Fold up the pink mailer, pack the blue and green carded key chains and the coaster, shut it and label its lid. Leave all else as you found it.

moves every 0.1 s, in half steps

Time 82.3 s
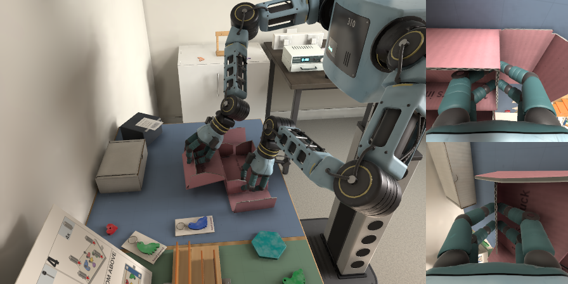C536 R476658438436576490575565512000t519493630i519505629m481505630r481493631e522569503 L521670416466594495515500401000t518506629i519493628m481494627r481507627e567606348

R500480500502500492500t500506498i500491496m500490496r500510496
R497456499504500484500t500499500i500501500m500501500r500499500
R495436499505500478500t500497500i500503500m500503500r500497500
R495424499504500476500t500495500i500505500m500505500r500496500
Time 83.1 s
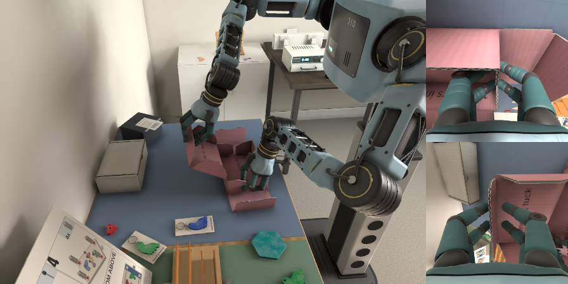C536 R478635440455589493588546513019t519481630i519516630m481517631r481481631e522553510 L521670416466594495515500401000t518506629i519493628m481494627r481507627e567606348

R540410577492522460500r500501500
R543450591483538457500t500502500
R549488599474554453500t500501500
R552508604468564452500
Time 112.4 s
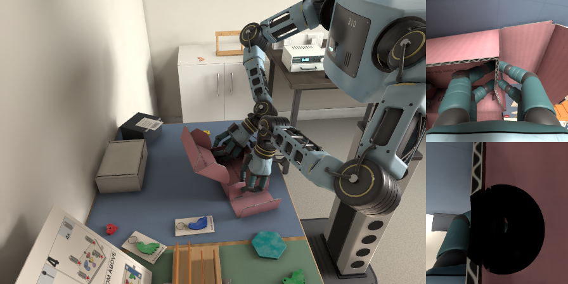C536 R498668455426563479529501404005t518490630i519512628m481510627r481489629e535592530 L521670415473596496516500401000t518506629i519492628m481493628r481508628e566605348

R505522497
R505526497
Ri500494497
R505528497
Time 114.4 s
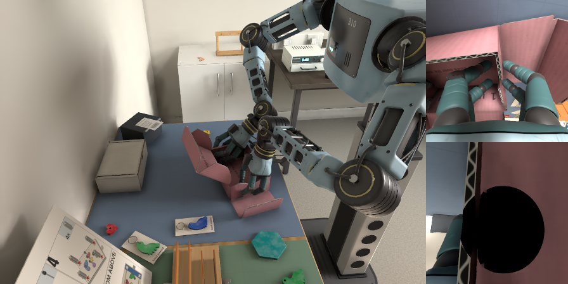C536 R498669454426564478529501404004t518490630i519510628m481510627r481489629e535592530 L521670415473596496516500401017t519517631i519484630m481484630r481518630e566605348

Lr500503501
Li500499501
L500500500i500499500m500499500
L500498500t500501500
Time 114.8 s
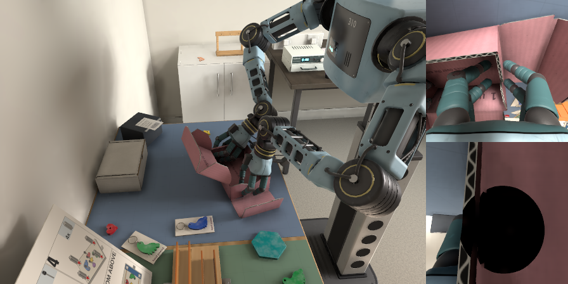C536 R498669454426564478529501404004t518490630i519510628m481510627r481489629e535592530 L521670415473596496516500401019t519517631i519482631m481483631r481520631e566605348

L500492500m500499500
L500482500
L503460493502496499500
L511424479510484497500i500501500m500501500r500499500
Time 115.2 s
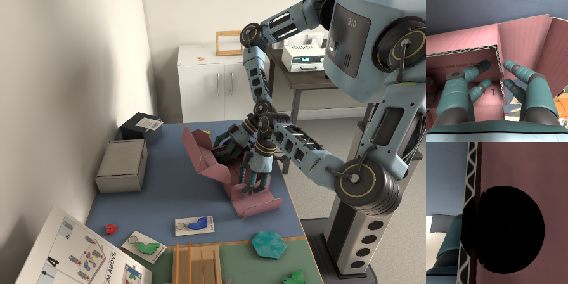C536 R498669454426564478529501404004t518490630i519510628m481510627r481489629e535592530 L521666414473596496517501401020t519518631i519482631m481482631r481520631e566605347

L519400451520478490500t500496499i500506498m500506498r500494498
L524404413529482482500t499500500i500501500m500501500r500499500
L529426382537490475500t500501501i500499501m500498501r500499501
L528450366539498472500t500502501i500497501m500497501r500501501
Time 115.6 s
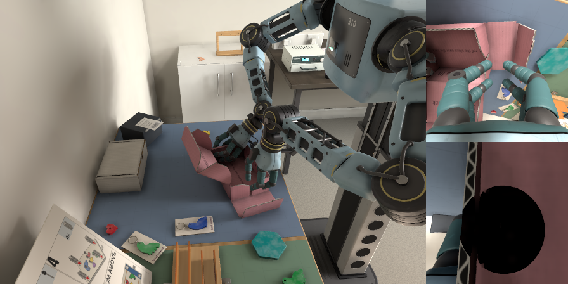C536 R498669454426564478529501404004t518490630i519510628m481510627r481489629e535592530 L525652401482598509527514405018t518518631i519484631m481484631r481518631e573594334

L523476380537502475500
L511516423527502483500
L501542464517500490500
L498542489
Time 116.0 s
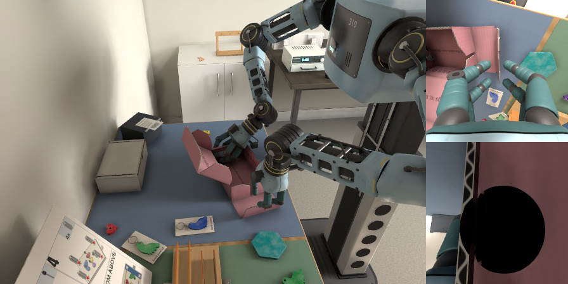C536 R498669454426564478529501404004t518490630i519510628m481511627r481490629e535592530 L528654389492597524528526407020t518518631i519482631m481482631r481518631e584581324

hold
hold
hold
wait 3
L497502502
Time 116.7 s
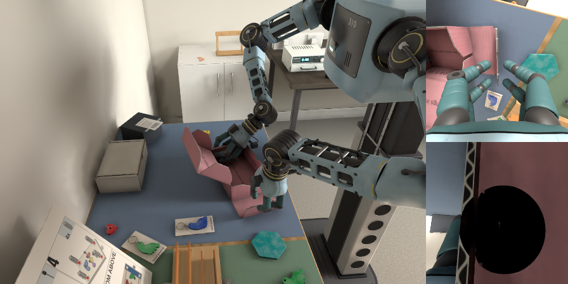C536 R498669454426564478529501404004t518490630i519510628m481511627r481490629e535592530 L528656389492597525528526408020t518518631i519482631m481482631r481518631e584582324

hold
hold
hold
L509510506503496501500
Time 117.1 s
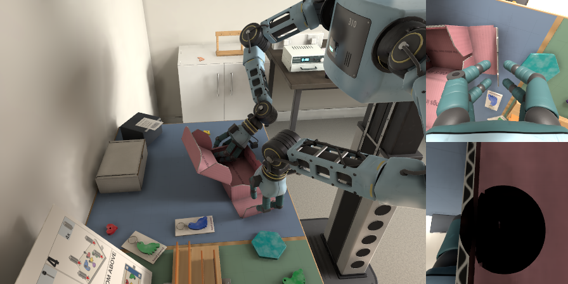C536 R498669454426564478529501404004t518490630i519510628m481511627r481490629e535592530 L527656389492597525528526408020t518518631i519482631m481482631r481518631e584582324

L515520510503494501500
L516534514503494501500
L508544514505496501500
L500560516518498506500
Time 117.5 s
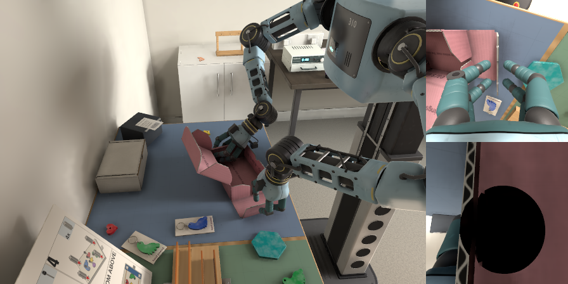C536 R498669454426564478529501404004t518490630i519510628m481511627r481490629e535592530 L529661391491596527531528409020t518518631i519482631m481482631r481518631e585583325

L496568516532500511500
L495558515544500515500
L496536512548500518500
L496518509548500518500
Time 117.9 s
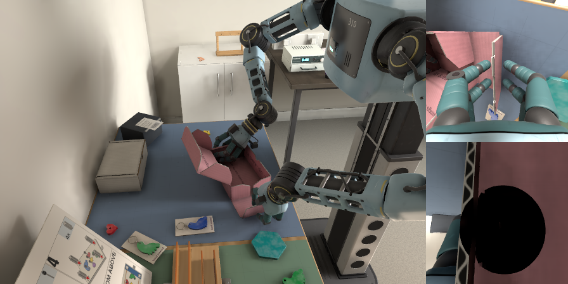C536 R498669454426564478529501404004t518490630i519510628m481511627r481490629e535592530 L529669394485586548527550418020t518518631i519482631m481482631r481518631e588585325

L495510508545498517500
L494506509540498516500
L492502510531498512500
L493494511515500505500r500499500
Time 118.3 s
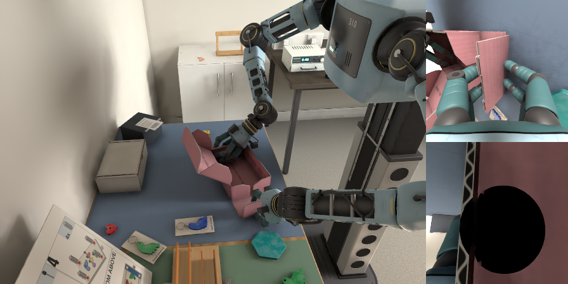C536 R498669454426564478529501404004t518490630i519510628m481511627r481490629e535592530 L528670395478573565524568431020t519518631i519482631m481482631r481519631e591585324

L493486511498500501500
L492478514485500495500
L491468520477500493500
L491460527469500488500t500498499r500497499
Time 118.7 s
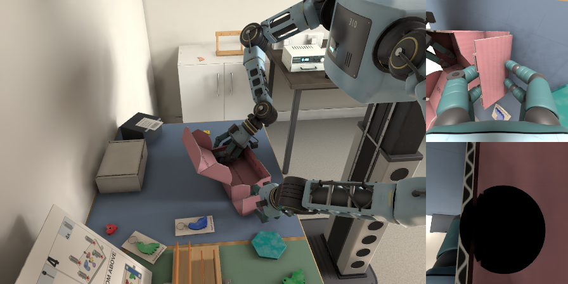C536 R498669454426564478529501404004t518490630i519510628m481511627r481490629e535592530 L528667397480578559525563426022t519520632i519482631m481482631r481521632e590584324

L488456533462500488500t500497499r500496499e464502506
L484454543457500487500t500496499
L480454552454498486500r500494499
L475458560451498485500t500495499
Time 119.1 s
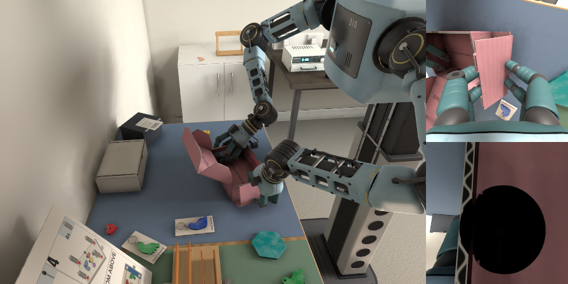C536 R498669454426564478529501404004t518490630i519510628m481511627r481490629e535592530 L526660402487591540529541414023t519520631i519482631m481482631r481521632e583585326

L473464563451498485500r500493499
L477476551464498491500t500494499r500493499
Li500501500r500493499
L490498515493500500500r500493499
